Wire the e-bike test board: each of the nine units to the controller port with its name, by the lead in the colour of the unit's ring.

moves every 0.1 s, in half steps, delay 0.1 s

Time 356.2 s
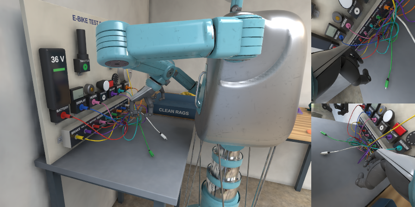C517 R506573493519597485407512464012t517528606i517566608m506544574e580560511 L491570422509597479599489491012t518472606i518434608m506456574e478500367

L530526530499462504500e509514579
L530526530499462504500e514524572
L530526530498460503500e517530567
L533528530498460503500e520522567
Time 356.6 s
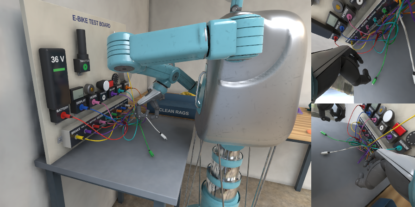C517 R506573493519597485407512464012t517528606i517566608m506544574e579561511 L498576428512597481598492519012t518472606i518434608m506456574e480505383

L532528531498462503500e523522562
L533528530498462503500e528542551
L533528530498462503500e534560540
L533530530498462503500e536560536
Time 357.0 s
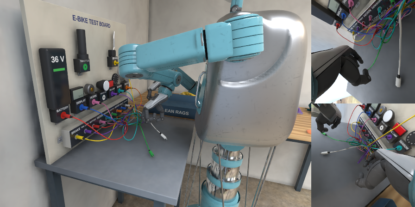C517 R506573493519597485407512464012t517528606i517566608m506544574e579560511 L505582435515597483588495546012t518472606i518434608m506456574e486514394

L533532530498462503500e538544540
L534532528498462503500e537530542
L533530530498462503500e537526542
L534532528496464502500e539528539
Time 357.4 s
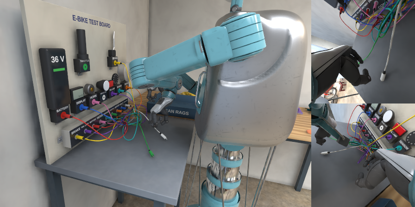C517 R506573493519597485407512464012t517528606i517566608m506544574e580560511 L512589441517597485572498570012t518472606i518434608m506456574e495522403

L531528526497468501500e536526532
L527522521497474501500e532520524
L515514513499484502500
hold
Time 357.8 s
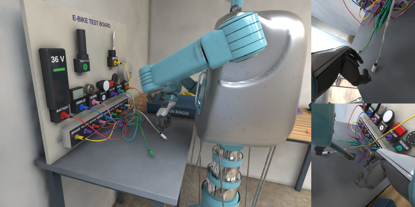C517 R506573493519597485407512464012t517528606i517566608m506544574e580560511 L518593445519597486557501582012t518472606i518434608m506456574e501526409

hold
hold
hold
L493514503
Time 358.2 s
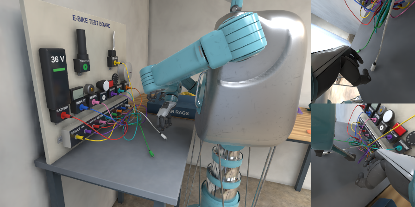C517 R506573493519597485407512464012t517528606i517566608m506544574e580560511 L517593445518597487557501582012t518472606i518434608m506456574e501526409

L487528505500502500500e511522495
L487536505e517530492
L491538503502502501500e519530493
L496532502e518524495
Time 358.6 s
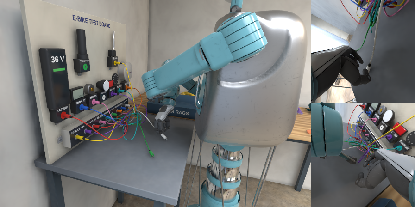C517 R506573493519597485407512464012t517528606i517566608m506544574e579560511 L515600446518597487558500582012t518472606i518434608m506456574e504531408

L499524502e514518497
L499512502e507510497
hold
hold
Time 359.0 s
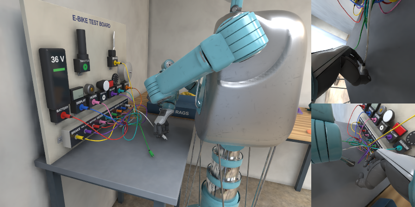C517 R506573493519597485407512464012t517528606i517566608m506544574e579561511 L515603447518598487558500581012t518472606i518434608m506456574e506534408

Lt500497500i500503500
Lt500495500i500505500
hold
Lt500497500i501505500
Li501505500
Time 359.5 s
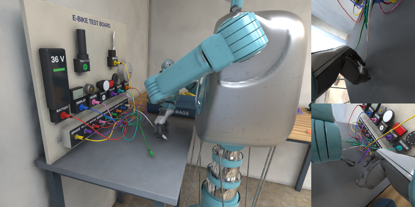C517 R506573493519597485407512464012t517528606i517566608m506544574e579560511 L515603447518598487558500581005t518468607i518439608m506456574e506534408

Lt500499500i501505500
Lt500498500i500505500
Lt500498498i500504498m500500499
Lt501488493i502511492m500500497
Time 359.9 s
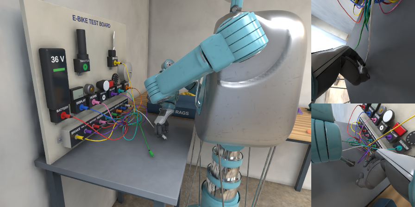C517 R506573493519597485407512464012t517528606i517566608m506544574e579560511 L515603447518598487558500581002t517467607i518443608m506456574e506534408

Lt503480487i504518486
Lt503478486i505520485m500500497
L500494500i505521486m500500497
L500488500t502481489i504518489m500500497
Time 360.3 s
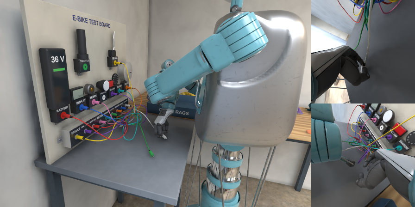C517 R506573493519597485407512464012t517528606i517566608m506544574e579561511 L515603447518598487558500581001t518466606i518443608m507456570e506534408

L498484499t501486492i503514492m500500497
L500484500t500489494i502511493m500500497e490488500
L500480500m500500497e488480504
L502478501m500500497e487478505
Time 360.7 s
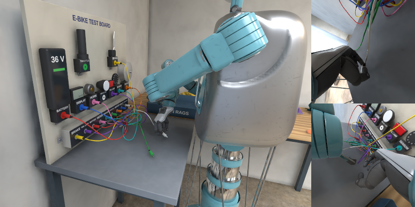C517 R506573493519597485407512464012t517528606i517566608m506544574e579560511 L515599447518598487558500581001t518466607i518443608m507456567e504531408

L500486500
Lm500500497
L500498500
hold
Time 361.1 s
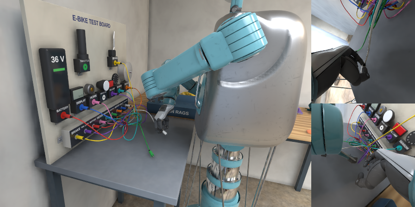C517 R506573493519597485407512464012t517528606i517566608m506544574e579561511 L515597447518598487558500581001t518466607i518443608m507456563e503530408

L499496502498502499500
L492482502498512499500e489480502
L482464502498524496500e478464504
L476456503496532495500e474456502
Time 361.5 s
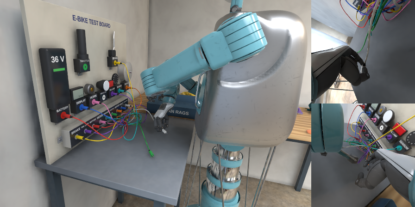C517 R506573493519597485407512464012t517528606i517566608m506544574e579561511 L513593447518597485565500576001t518466607i518443608m507456563e501526409

L473456504496536495500m500499500e476456503
L472460505495538497500
L473464504495538497500t501486492i503513491
L473468504495538497500t501487493
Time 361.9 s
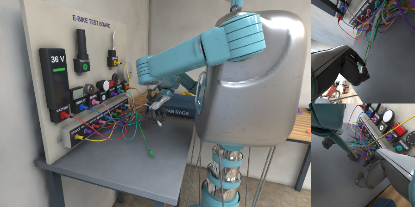C517 R506573493519597485407512464012t517528606i517566608m506544574e580560511 L507585447515596477583500555002t518466607i518443608m507455563e496517409

L472472505495538497500t501489494i503511493e486480493
L472476505494538498500e488488489
L472478505494538498500t501488493i501512492e487492487
L475480505494538498500t502489495e488494485
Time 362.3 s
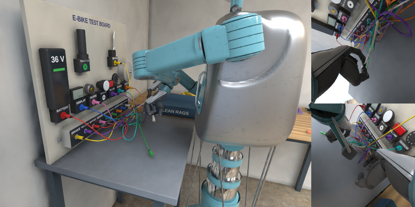C517 R506573493519597485407512464012t517528606i517566608m506544574e580560511 L501579448509595469595500530000t516465605i525444608m507455563e493514407

L475484505494536498500t503491496i496510493e488498482
L474486506496536499500e487502479
L472486505496538499500e487506477
L473486504494538501500t503490495e488508475
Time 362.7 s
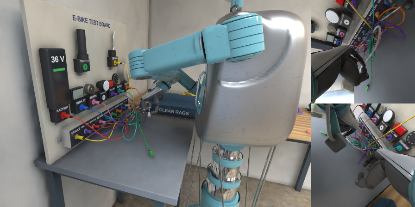C517 R506573493519597485407512464012t517528606i517566608m506544574e580561511 L494575449500593464600500499001t517465606i519443608m507455563e490514402

L473488504494538501500t503489494i502513492e489510473
L474488506494538501500t503486492i502515490e490512472
L474488506494538501500t502490495i502511493e490510472
L473488504493538503500t502488494i503512492e486496474
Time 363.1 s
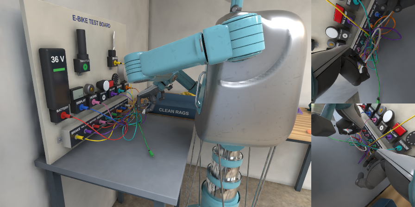C517 R506573493519597485407512464012t517528606i517566608m506544574e580560511 L489573450490592461597500474001t518466606i519443608m507455563e488516397

L473488504493538503500t501488494e482480476
L473488504496538502500t501489495i502511493e481472478
L472488505496536502500
L474488506495538504500
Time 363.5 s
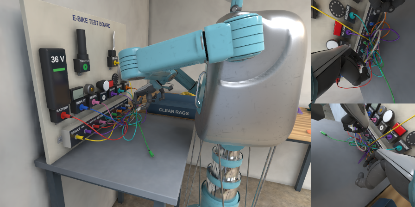C517 R506573493519597485407512464012t517528606i517566608m506544574e580560511 L483570451477590462586500449001t519466606i518443608m507455563e484511391

L475488505495538504500
L473488504496538502500e485482465
L473486504496536502500
L475486505497536505500
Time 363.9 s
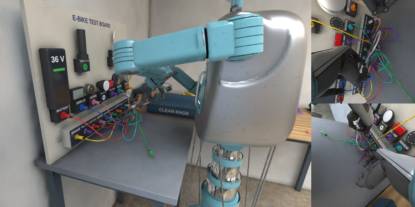C517 R506573493519597485407512464012t517528606i517566608m506544574e580560511 L476567452464588468566500425001t519466606i519443608m507455563e481506385

L474488506497538505500
L472488505497538505500
L473488504497538505500t500488494i502512492
L475488505498538506500
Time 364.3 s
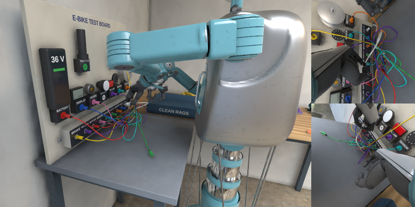C517 R506573493519597485407512464012t517528606i517566608m506544574e580560511 L470565454452585478542500409001t518466606i522444608m507455563e479501378

L475488505499538504500i501512492
L473488504499536504500t502488494i497513491e494472467
L473486504498536506500i498513491
L472486505498538506500t504491496i501511493
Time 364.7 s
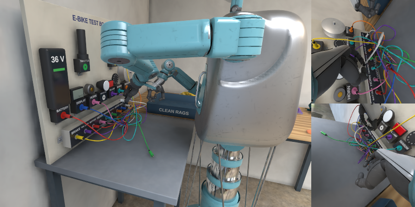C517 R506573493519597485407512464012t517528606i517566608m506544574e579561511 L464562456444583491515500401001t516465606i520443608m507455563e477496370

L472488505499538504500
L471490504501538503500t503489495i500512492
L469494506501538503500t504487494i495513491
L463498509499538497500t504491496i496511492
